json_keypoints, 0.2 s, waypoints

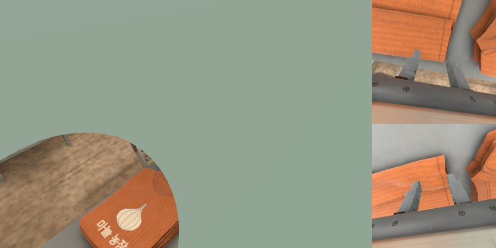R 492 -99 70, 0 0 -100, 22 -97 0, 50. L 288 -152 72, 0 0 -100, 23 -97 1, 50. Base. Camera 1016 -507 750, -70 45 -56, 58 81 -8
{"right": {"points": [491.8, -99.4, 190.0, 484.1, -65.5, 70.0, 499.6, -133.3, 70.0]}, "left": {"points": [287.0, -151.3, 192.0, 295.4, -185.8, 72.2, 279.7, -118.0, 71.8]}, "base": [0.0, 0.0, 0.000]}

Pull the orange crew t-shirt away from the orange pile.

{"right": {"points": [490.4, -97.3, 172.0, 482.6, -63.3, 52.1, 498.2, -131.1, 52.0]}, "left": {"points": [287.4, -151.9, 173.0, 295.8, -186.3, 53.2, 280.0, -118.6, 52.8]}, "base": [-0.1, 0.0, 0.000]}
